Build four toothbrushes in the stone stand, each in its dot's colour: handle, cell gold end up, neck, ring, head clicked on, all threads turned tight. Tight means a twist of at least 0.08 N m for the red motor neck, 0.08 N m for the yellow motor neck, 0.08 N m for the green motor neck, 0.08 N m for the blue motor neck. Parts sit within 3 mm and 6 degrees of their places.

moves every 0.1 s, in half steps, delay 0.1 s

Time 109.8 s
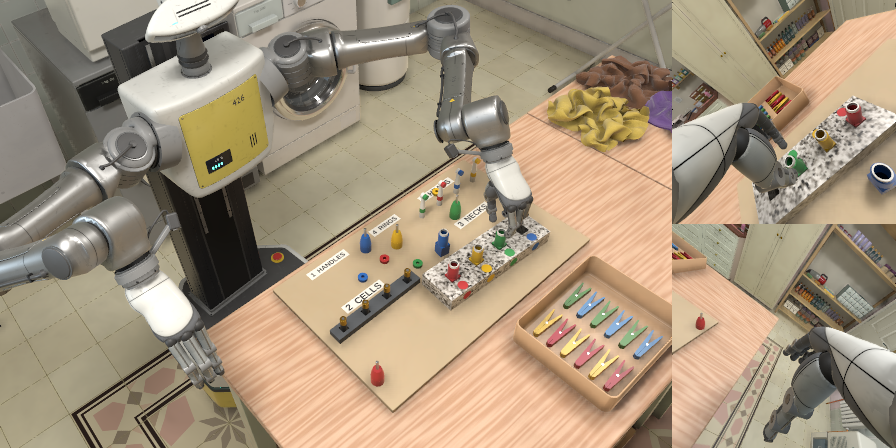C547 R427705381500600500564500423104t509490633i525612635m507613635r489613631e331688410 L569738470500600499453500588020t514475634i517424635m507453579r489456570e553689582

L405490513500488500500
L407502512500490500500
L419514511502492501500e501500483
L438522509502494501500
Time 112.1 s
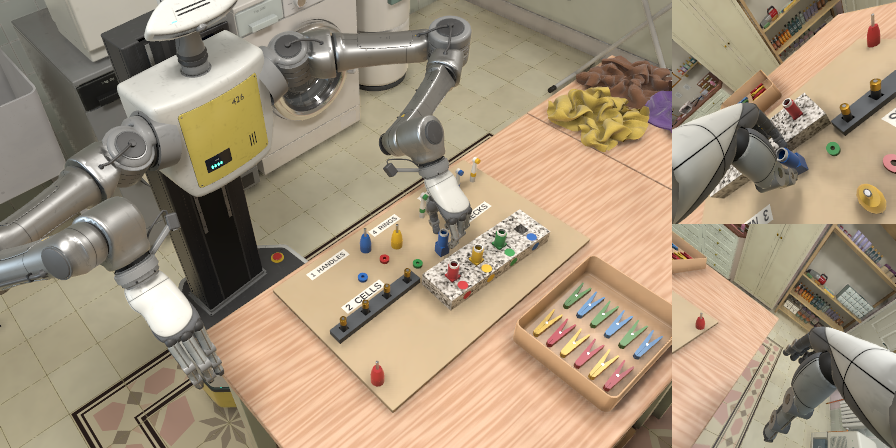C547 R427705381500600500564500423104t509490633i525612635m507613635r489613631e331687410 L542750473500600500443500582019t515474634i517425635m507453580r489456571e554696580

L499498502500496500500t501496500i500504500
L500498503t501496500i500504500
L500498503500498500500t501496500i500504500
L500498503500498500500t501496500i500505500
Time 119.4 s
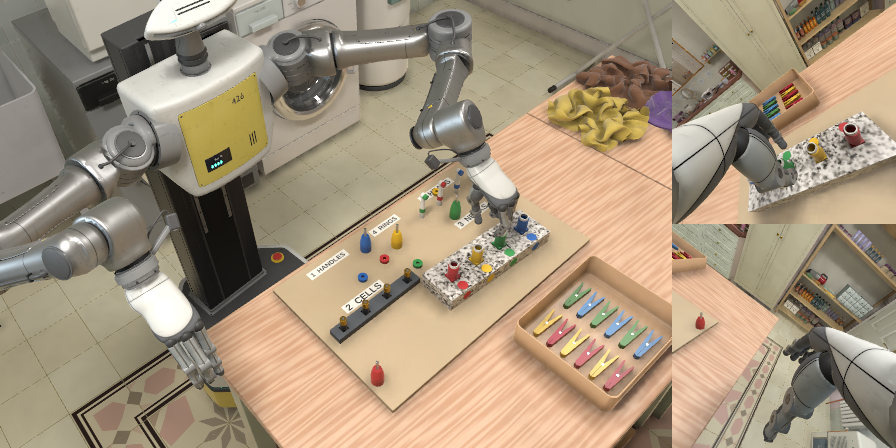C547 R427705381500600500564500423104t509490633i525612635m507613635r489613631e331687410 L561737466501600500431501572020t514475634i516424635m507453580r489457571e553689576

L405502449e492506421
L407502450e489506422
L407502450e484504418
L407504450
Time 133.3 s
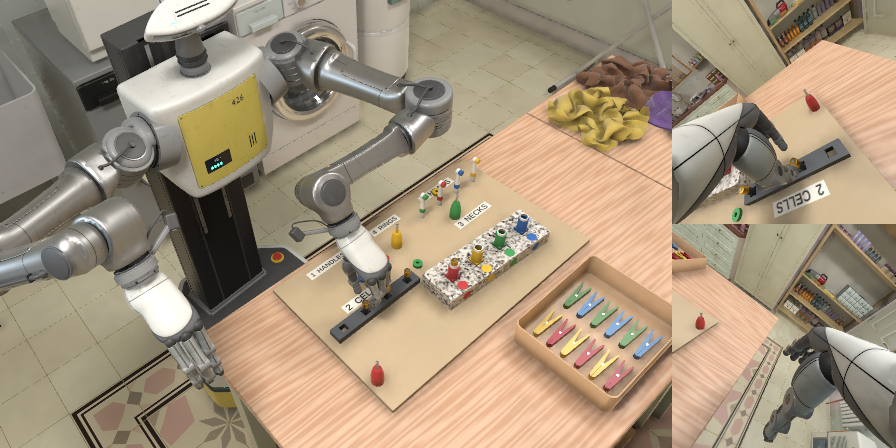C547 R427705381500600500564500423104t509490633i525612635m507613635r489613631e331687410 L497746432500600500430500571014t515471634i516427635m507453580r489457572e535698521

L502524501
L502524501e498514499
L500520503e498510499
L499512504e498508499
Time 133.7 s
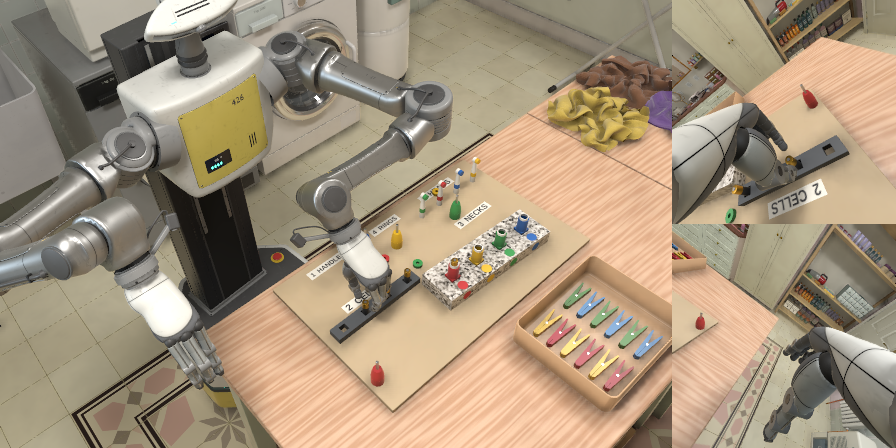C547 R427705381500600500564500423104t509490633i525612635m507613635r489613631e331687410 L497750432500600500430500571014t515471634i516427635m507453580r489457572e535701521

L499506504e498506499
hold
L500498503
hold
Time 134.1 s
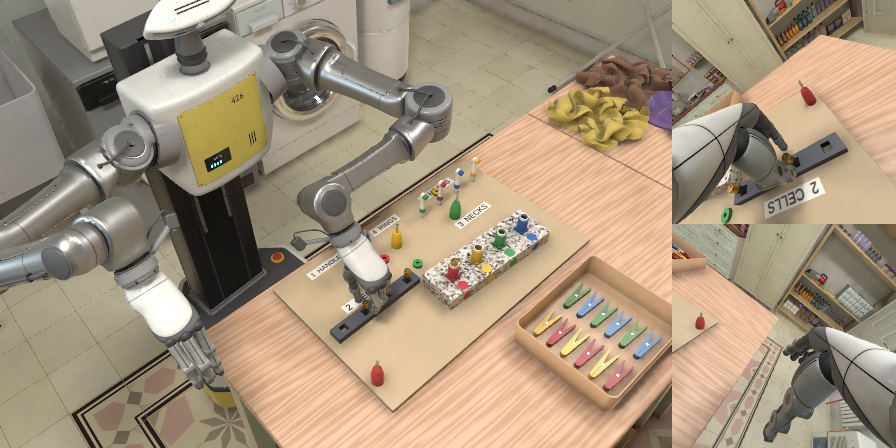C547 R427705381500600500564500423104t509490633i525612635m507613635r489613631e331686410 L497752432500600500430500571014t515471634i516427635m507453580r489457572e535701521

Lt500498500i500501500
Lt501496500i500503500
L502498504500498500500i500503500
Lt500496500i500504500
L500498503500496500500t500497500i500504500
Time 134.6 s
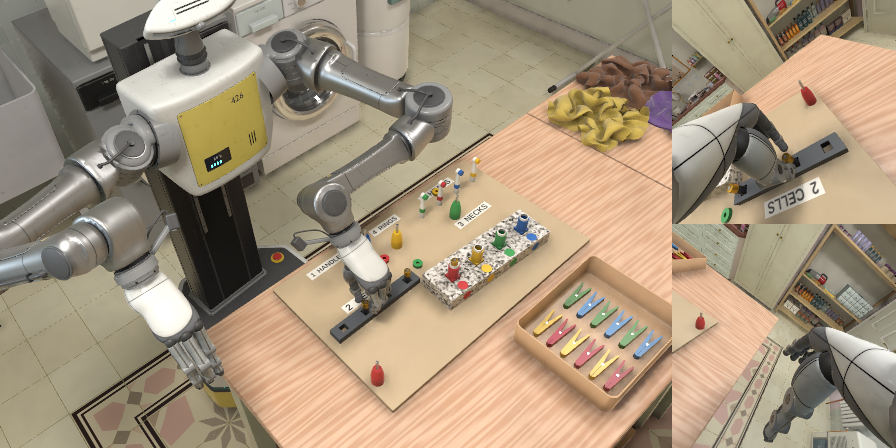C547 R427705381500600500564500423104t509490633i525612635m507613635r489613631e331686410 L497752432500600500430500571010t516467634i516429635m507453580r489457572e535701521

Lt500497500
L500498503500498500500t501496500i501504500
L500498503500498500500i501504500
L500492503t501496500
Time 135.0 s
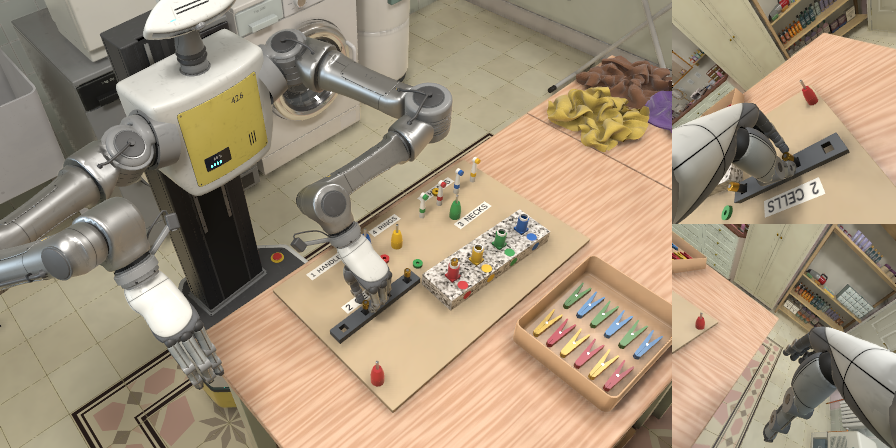C547 R427705381500600500564500423104t509490633i525612635m507613635r489613631e331686410 L497752432500600500428500570004t516464634i517433636m507453580r489457572e535701521

L500480503t500500499i499500500
L503464505t501496498i500505498m500500499r500500499
L515444510t501492498i501509497m500500497r500500497
L532434518t502489497i502511496m500500496
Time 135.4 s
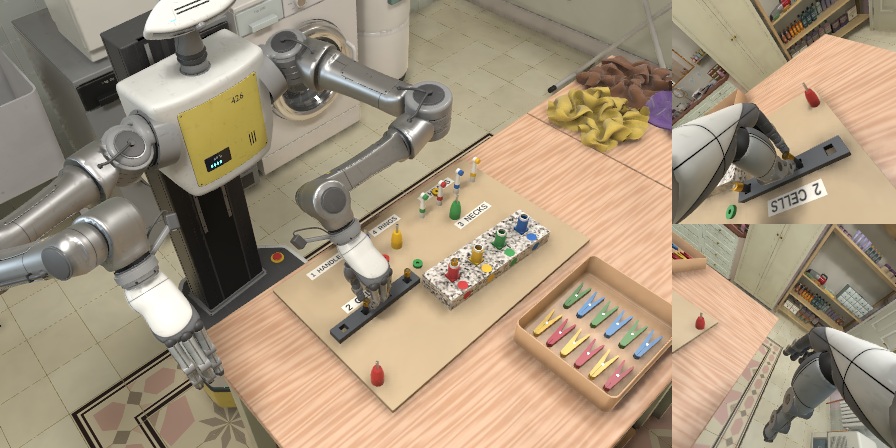C547 R427705381500600500564500423104t509490633i525612635m507613635r489613631e331686410 L498749432500600500428500569002t516462634i517435636m507453580r489457571e535699521

L557438528r500500497e527464543
L578448538498500499500t501490497m500500497r500500497e534468559
L590458542498502499500t501490497m500500497r500500497e537478569
L591464543t500490497m500500497r500500497e536484573
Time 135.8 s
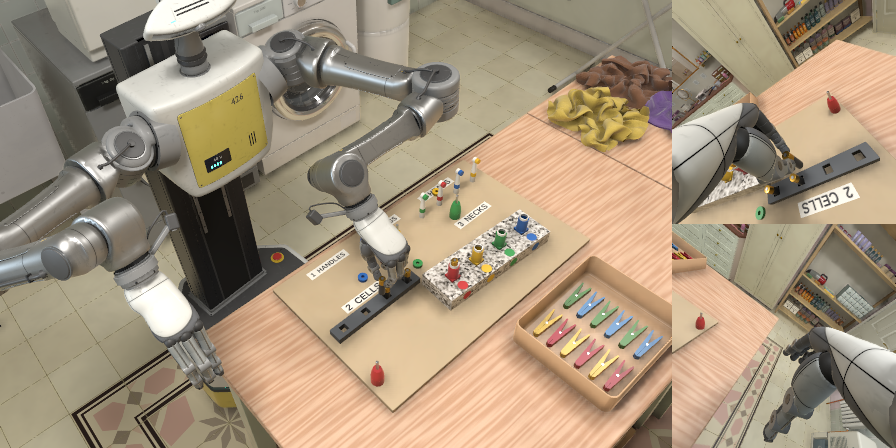C547 R427705381501600500564500423104t509490633i525612635m507613635r489613631e331687410 L508737437500600500428500569001t517461634i517436635m507453576r489457567e541692529

L591470543t500490497m500500497r500499497e532486572
L591470543t500490497m500500497r500499497e527486571
L591470543498502499500t500490497m500500497r500499497e523486570
L593474544t500490497m500500497r500499498
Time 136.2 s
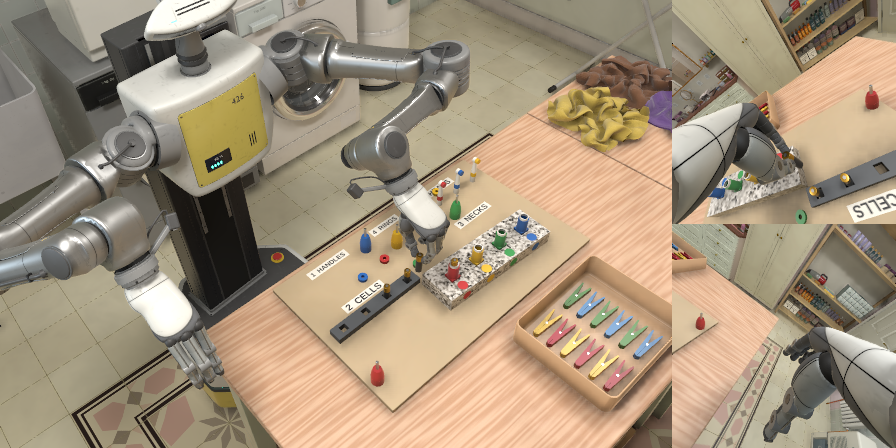C547 R427705381500600500564500423104t509490633i525612635m507613635r489613631e331687410 L527730445501600499429501570001t517462634i517436635m507452572r489456563e548689545

L594482546t500490497m500499497r500499498
L593494544498500499500t500490497r500498499
L584504540t500490497
L570510534500502497500t500490497
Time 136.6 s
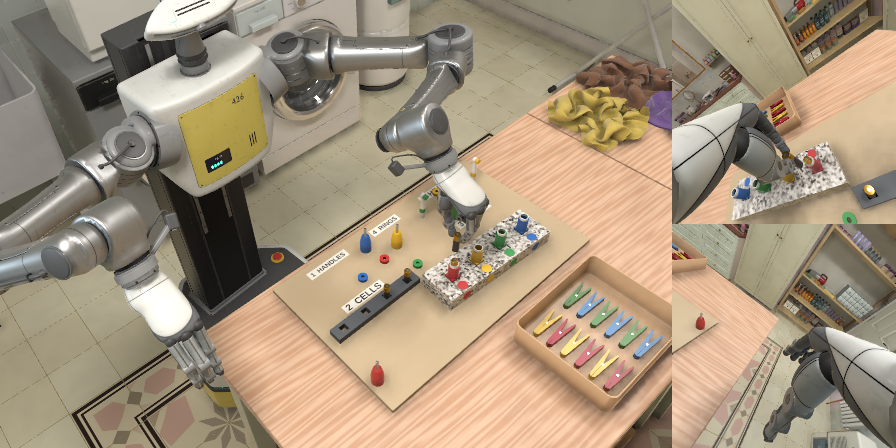C547 R427705381501600500564500423104t509490633i525612635m507613635r489613631e331687410 L547727454501600499429502571001t517462634i517436635m507452568r489454561e552688560

L548518524t500490497
L524520515t500490497
L509516508t500490497
L502508504t500490497
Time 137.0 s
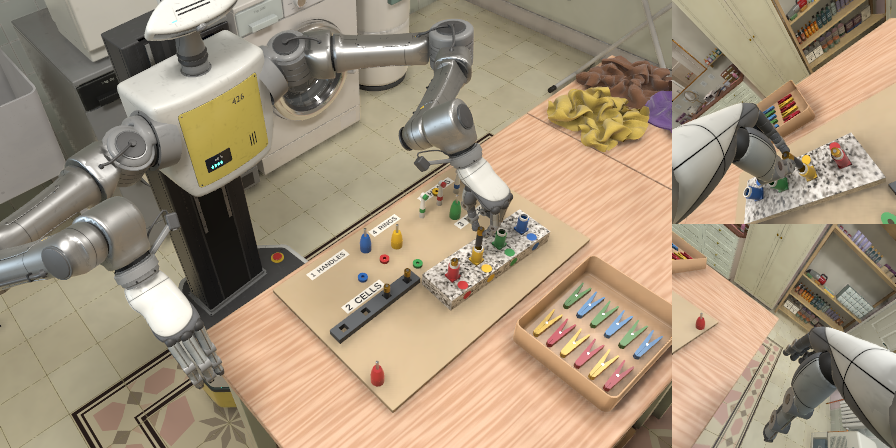C547 R427705381500600500564500423104t509490633i525612635m507613635r489613631e331687410 L558730459502600499430502571001t517462634i517436635m507451568r489453561e553690567

Lt500490497
Lt500490497
L500498503t500490497
Lt500490497
L500498503499500502500t500490497
L499500504500500503500t500490497
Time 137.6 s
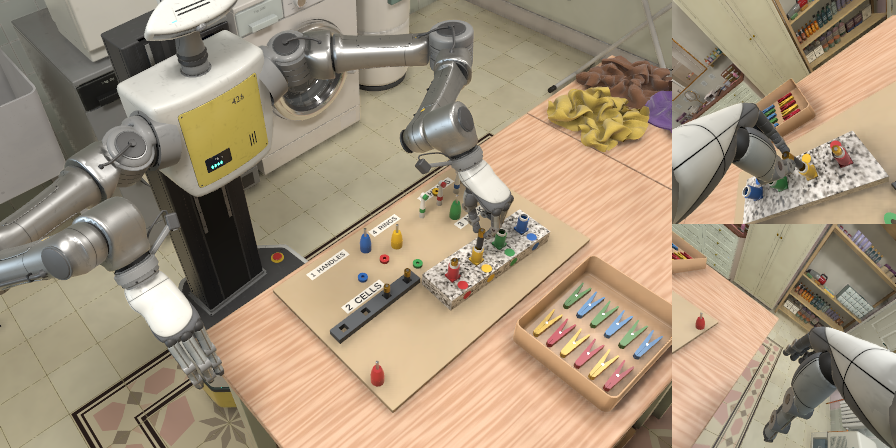C547 R427705381500600500564500423104t509490633i525612635m507613635r489613631e331687410 L558731459502600499430503571001t517462634i517436635m507451568r489453561e553691567

L501502506502500504500t500490497
L500504503t500490497
L500506503t500489497
L500508503t500489497e500500497
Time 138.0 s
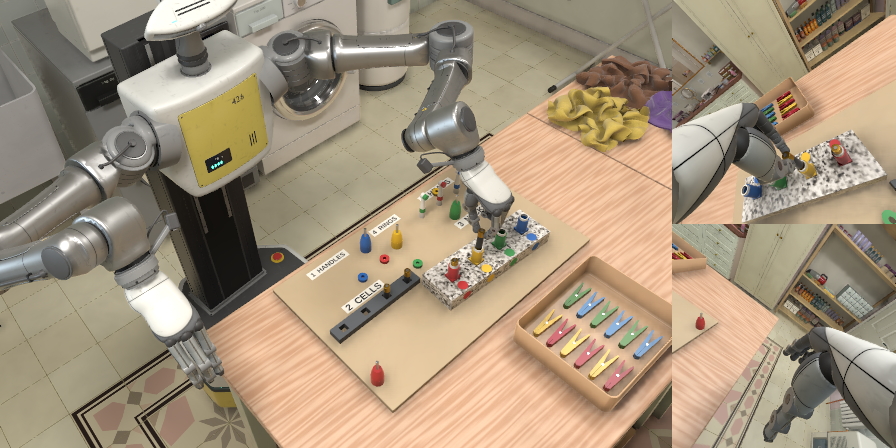C547 R427705381500600500564500423104t509490633i525612635m507613635r489613631e331687410 L558732459500600499430501571001t517462634i517436635m507451568r489453561e553691567

L500510503t500490496
L499508502t500490496
L497510503t500490497
L500508503t500490497
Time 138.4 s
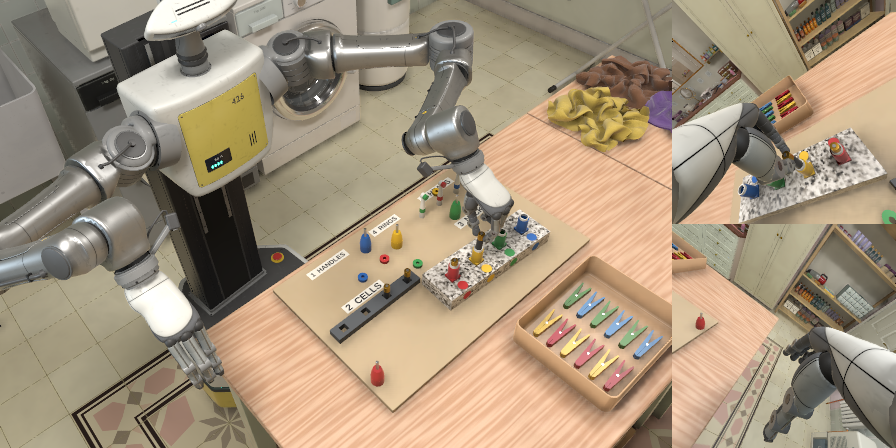C547 R427705381500600500564500423104t509490633i525612635m507613635r489613631e331687410 L558734459500600499430501571001t517461634i517436635m507451568r489453561e553691567

L500510503t500490497
L500508503t500490497
L497510503t500490497
L499510502t500490497
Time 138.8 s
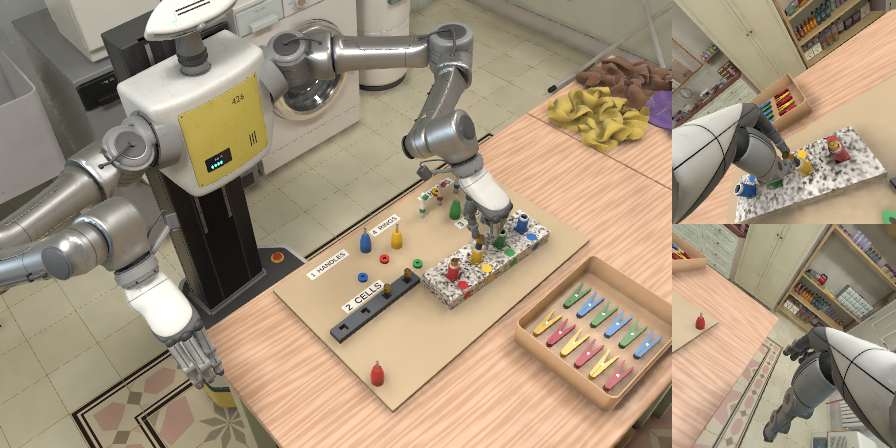C547 R427705381500600500564500423104t509490633i525612635m507613635r489613631e331687410 L558736459500600499430501571001t517462634i517436635m507451568r489453561e553693567

L500510503t500490497
L500508503t500490497
L500508503t500490497
L499510502t500490497
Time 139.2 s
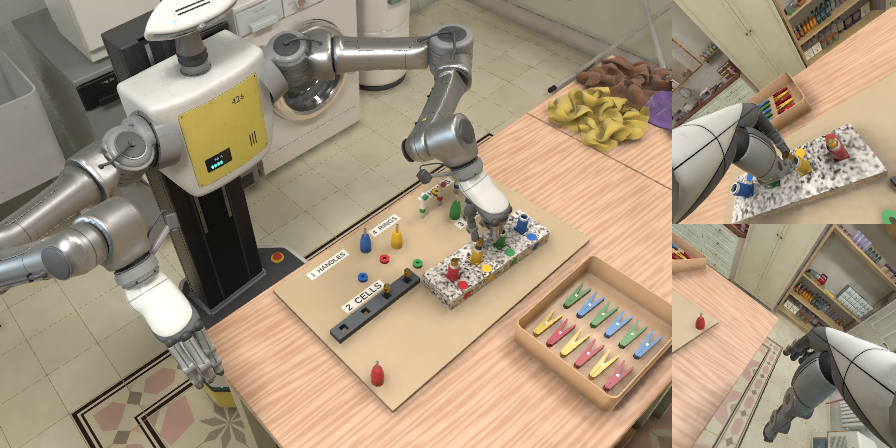C547 R427705381500600500564500423104t509490633i525612635m507613635r489613631e331687410 L558739459500600499430501571001t517462634i517436635m507451568r489453561e553694567

L500510503t500490497
L500510503t500490497
L500508503t500490497
Lt500490497
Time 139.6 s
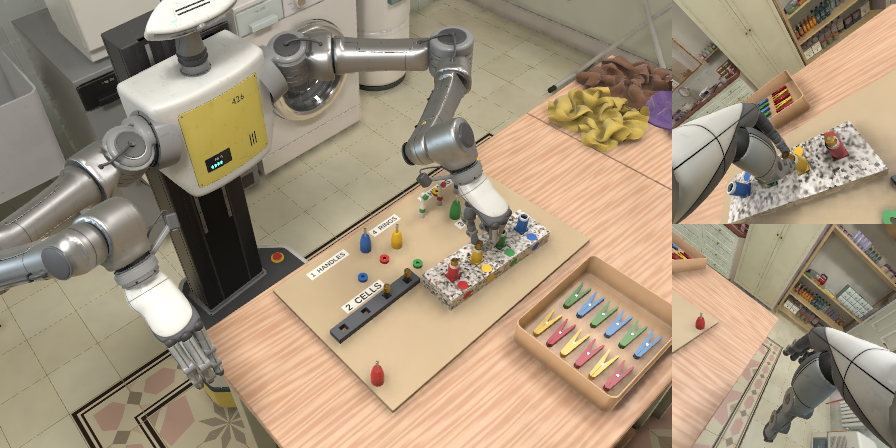C547 R427705381500600500564500423104t509490633i525612635m507613635r489613631e331687410 L558741459500600499430501571001t517462634i517436635m507451568r489453561e553695567

Lt500490497
Lt500490497
Lt500490497
Lt500493498i501506498
Lt500498500i500501500
L499500502499502502500t500501500i500499500
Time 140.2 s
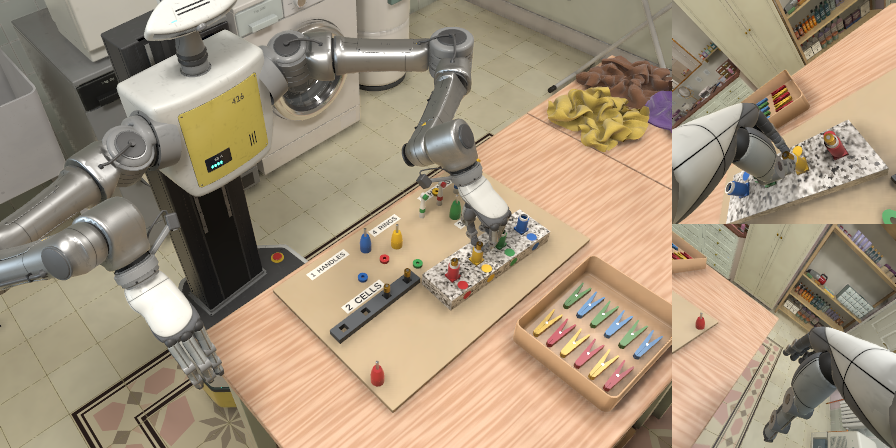C547 R427705381500600500564500423104t509490633i525612635m507613635r489613631e331687410 L558742459500600499430501571002t517462634i517436635m507451568r489453561e553696567

hold
L500500503500502500500t500501500i500499500
Lt500501500
L499498504500504500500t500504500i500497500
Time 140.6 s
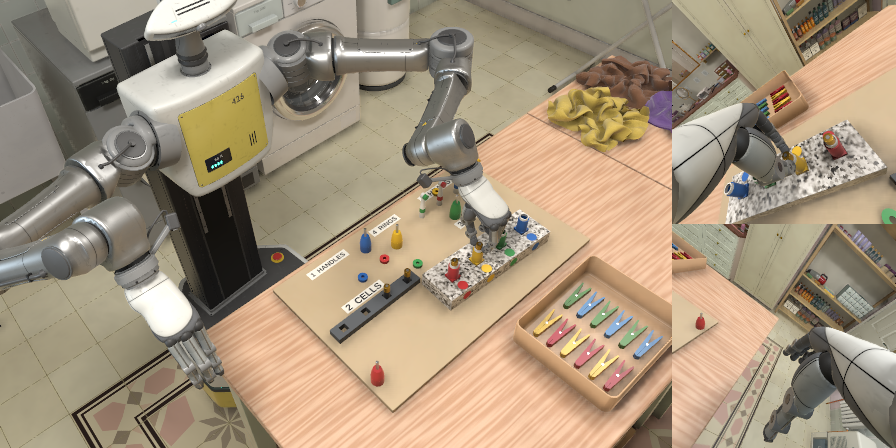C547 R427705381500600500564500423104t509490633i525612635m507613635r489613631e331687410 L558742459500600499431500572004t516463634i517434635m507451568r489453561e553696568

L499496504t499507500i500494500m500501505r500502504
L500492503t499507500i499495500m500501504r500503507
L500478503t499504500m499501508r500503507
L490466500m499500505r500501506
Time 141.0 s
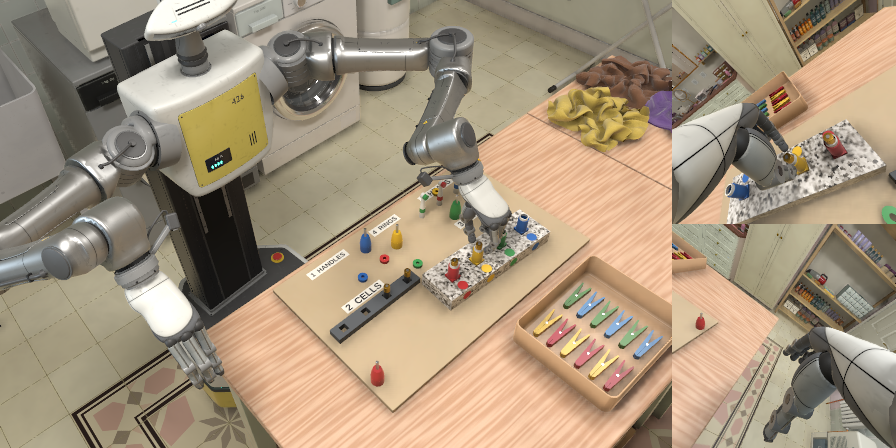C547 R427705381500600500564500423104t509490633i525612635m507613635r489613631e331687410 L558741459500600499432500573013t515470634i517429635m507453572r489456566e553695568

L466458491m500499504
L437464479m500500502e495480465
L413482471m500500502r500500501e492490447
L401498466500498500500m500500502r500500501e489500437
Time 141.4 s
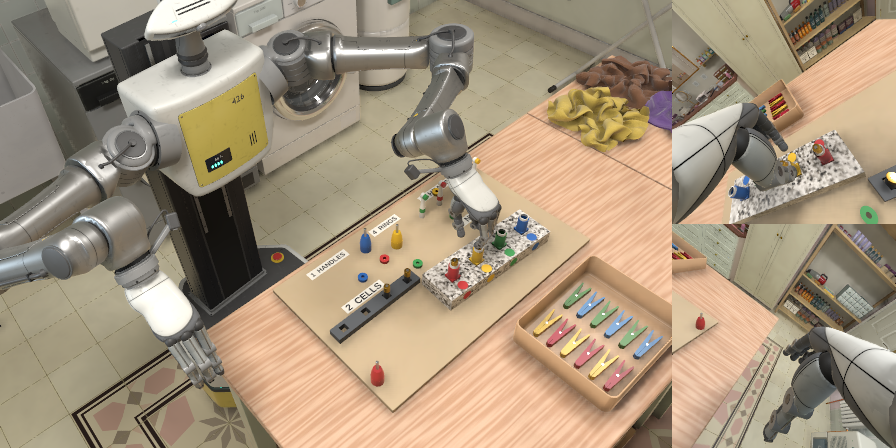C547 R427705381500600500564500423104t509490633i525612635m507613635r489613631e331687410 L549734456500600499432501573014t515471634i516428635m507453577r489457570e553692565

L397512465m500500502e486508429
L397518465500498500500m500500502
L397520465500498500500
L400520468502498501500
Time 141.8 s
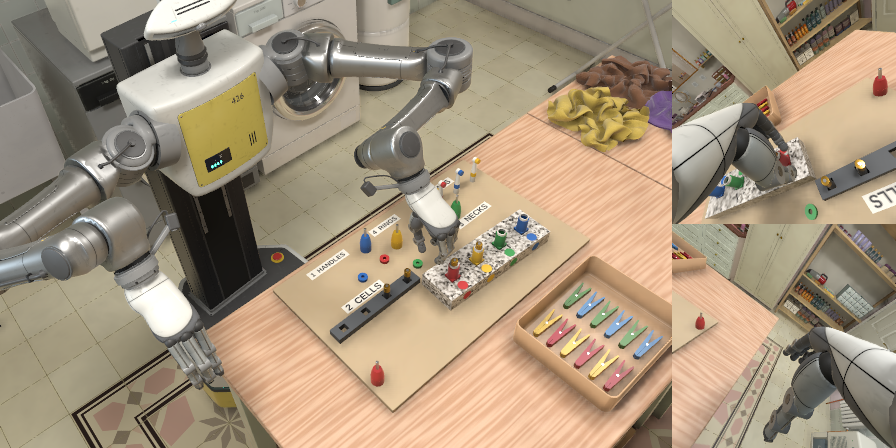C547 R427705381500600500564500423104t509490633i525612635m507613635r489613631e331687410 L528737448500600499431501572014t515471634i516428635m507453579r489457571e550693551

L409526470
L424530477500498500500e474518437
Re505506497 L450530485e480516458
L474526494500500500500
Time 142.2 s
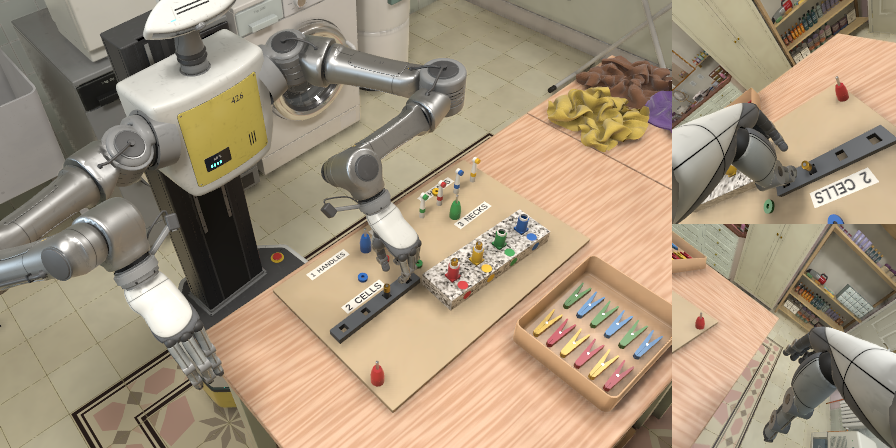C547 R427705380500600500564500423104t509490633i525612635m507613635r489613631e331686410 L510742442500600500430500571014t515471634i516428635m507453580r489457571e544696536

L492516501
hold
hold
L500498503
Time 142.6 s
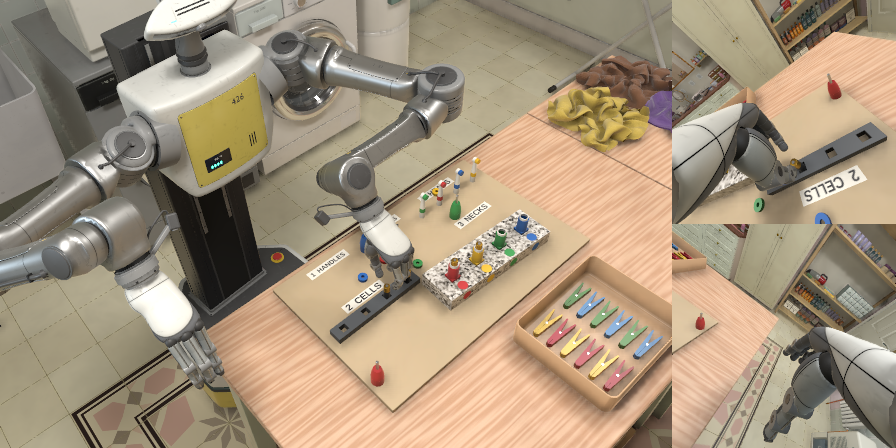C547 R427705381500600500564500423104t509490633i525612635m507613635r489613631e331687410 L509745442500600500430500571014t515471634i516428635m507453580r489457571e543698533

L500500503
L500508503
L502516504
L502524504
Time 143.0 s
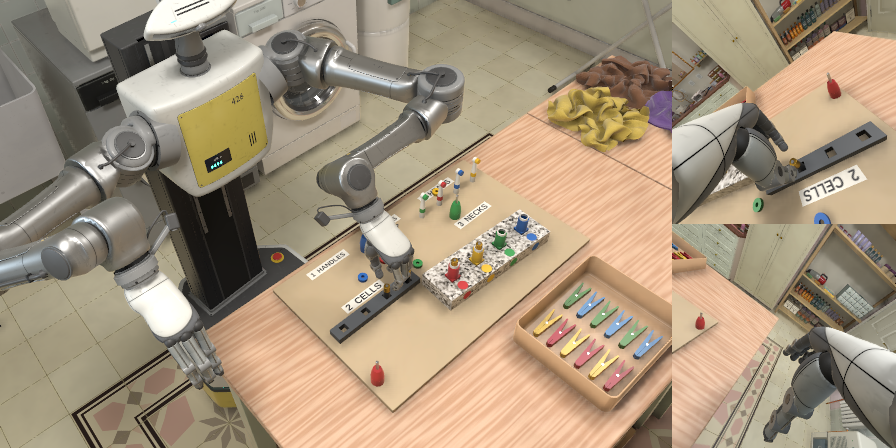C547 R427705381500600500564500423104t509490633i525612635m507613635r489613631e331687410 L509747442500600500430500571014t515471634i516428635m507453580r489457571e543699533

L500524503
L499520502
L500512503
hold
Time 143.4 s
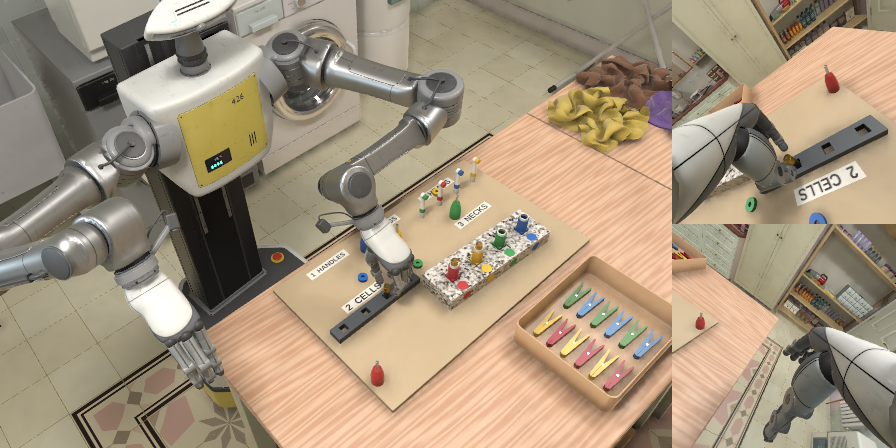C547 R427705381500600500564500423104t509490633i525612635m507613635r489613631e331687410 L509751442500600500430500571014t515471634i516428635m507453580r489457571e543702534

L500500503
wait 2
L499498504t500498500i500502500
L499498504500498500500t501496500i500504500
Lt501496500i500504500
